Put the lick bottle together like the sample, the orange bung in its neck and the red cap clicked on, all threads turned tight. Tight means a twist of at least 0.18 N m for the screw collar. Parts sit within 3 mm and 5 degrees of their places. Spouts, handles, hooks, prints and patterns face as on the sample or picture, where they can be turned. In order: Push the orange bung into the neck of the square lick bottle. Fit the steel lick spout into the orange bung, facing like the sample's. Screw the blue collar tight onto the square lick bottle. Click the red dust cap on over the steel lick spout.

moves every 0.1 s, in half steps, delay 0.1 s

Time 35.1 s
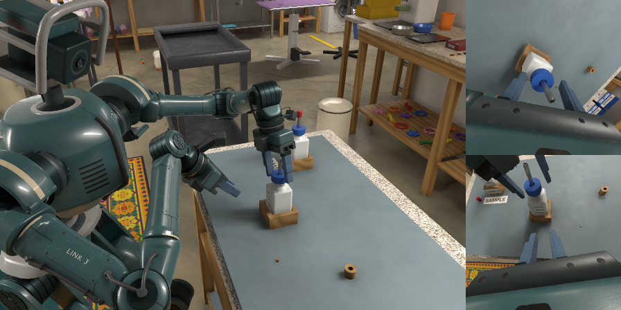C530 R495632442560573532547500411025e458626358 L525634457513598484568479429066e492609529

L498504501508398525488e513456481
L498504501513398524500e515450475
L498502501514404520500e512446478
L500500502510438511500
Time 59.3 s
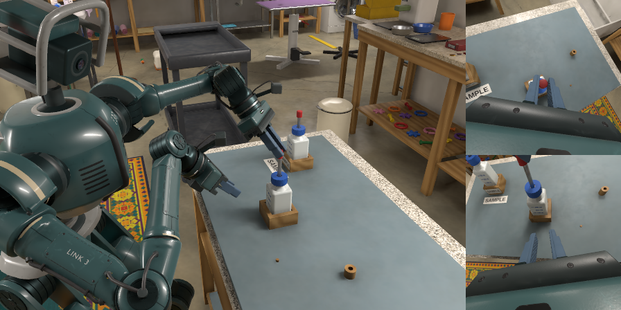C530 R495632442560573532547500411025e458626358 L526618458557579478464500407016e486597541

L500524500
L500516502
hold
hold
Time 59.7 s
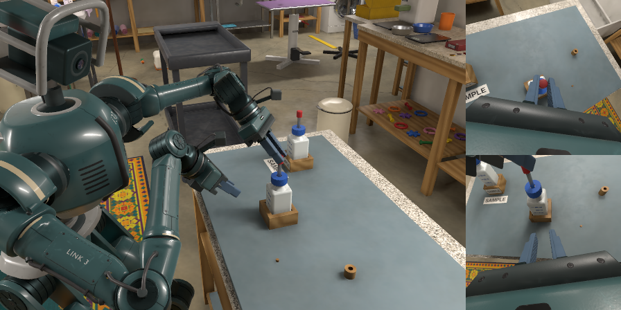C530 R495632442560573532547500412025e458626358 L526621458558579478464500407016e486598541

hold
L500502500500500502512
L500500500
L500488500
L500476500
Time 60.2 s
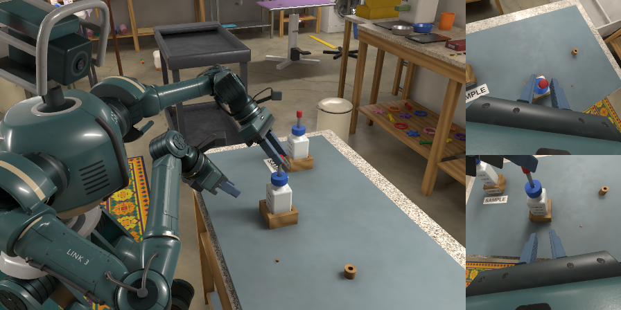C530 R495632442560573532547500412025e458626358 L526621458557579478464500407028e486598541

L500474500
L502478500502500500472
L502486500
L500492500500500500500
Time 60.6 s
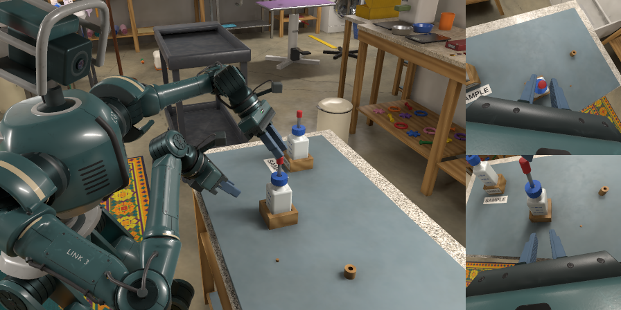C530 R495632442560573532547500411025e458626358 L526616458557579478464500407022e486596541

L500500500
L500506500
L500514500
L500516500
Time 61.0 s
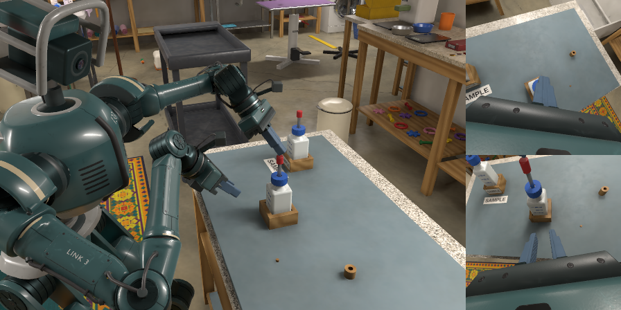C530 R495632442560573532547500412025e458626358 L526616458557579478464500407000e486596540

hold
hold
hold
L500522500
L500534500
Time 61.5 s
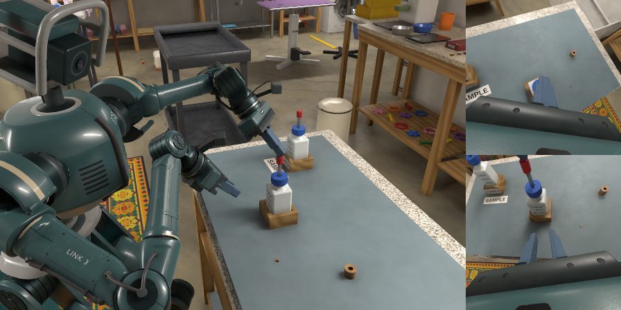C530 R495632442560573532547500412025e458626358 L526617458558579478464500407000e486597541

L500544500
L500554500
L500554500
L500556500
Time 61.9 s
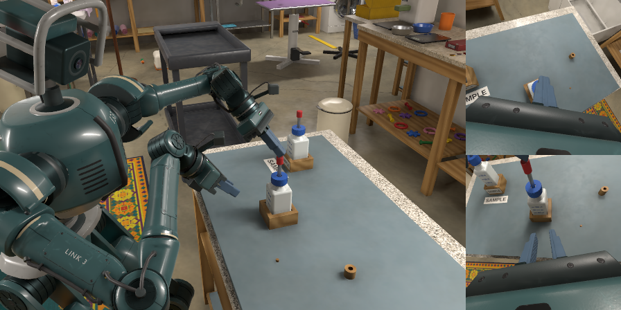C530 R494632442561573532547500412025e458626357 L526617458561576476464500407000e485598542

hold
hold
L500536500
L500516500
L495492503
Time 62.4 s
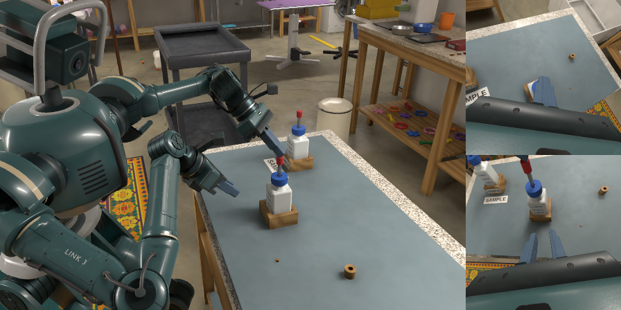C530 R495632442560573532547500411025e458626357 L526617458560577477464500407000e486598541

L488466505502500507540e501472494
L475430508501500502540
L462412511500500502540
L462402511500502500540
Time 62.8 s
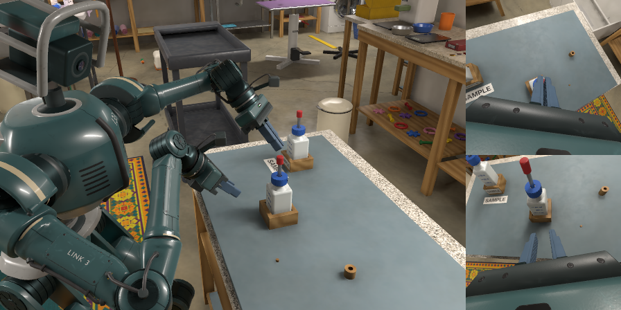C530 R495632442560573532547500412025e458626358 L522608459557579478464500407012e486591541

L467404508500502500540
L472426505500502500534
L474454504
L484480504
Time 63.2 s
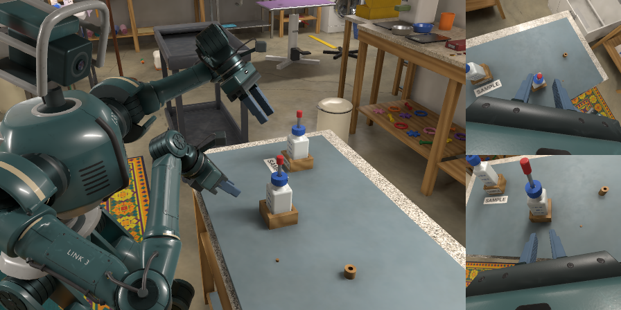C530 R495632442560573532547500412025e458626358 L515591461557579477463500407048e486584539

hold
hold
hold
hold
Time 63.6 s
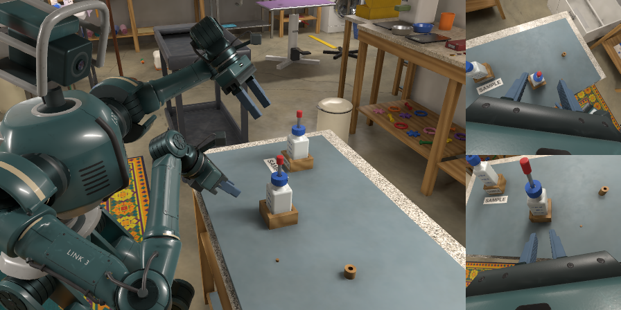C530 R495632442560573532547500412025e458626358 L514589461557579477463500407059e486583539

hold
hold
hold
hold
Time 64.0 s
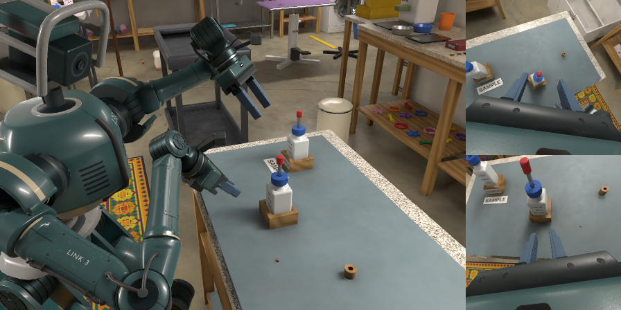C530 R495632442560573532547500412025e458626358 L514589461557579477463500407059e486583539

hold
hold
hold
hold
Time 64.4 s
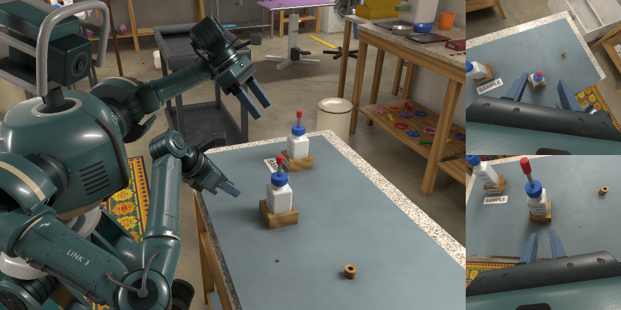C530 R495632442560573532547500412025e458626358 L514589461557579477463500407059e486583539

done
